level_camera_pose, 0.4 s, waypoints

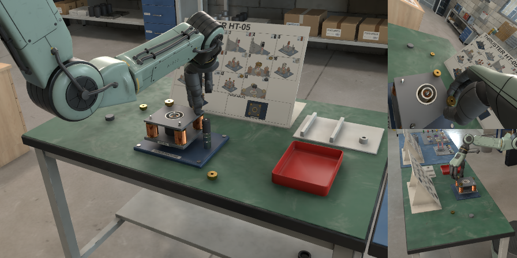R -16 453 983, 1 100 0, -7 0 100, 29, tips 19 32 149, 31 80 150, 8 81 150, -13 48 80. Base. Camera 565, -2 47 88, 100 5 0
R496613496501600500493500600029t500500500i500500500m500500500r500500500 B500500500

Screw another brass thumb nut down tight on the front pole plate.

R496613496500600500436500577029
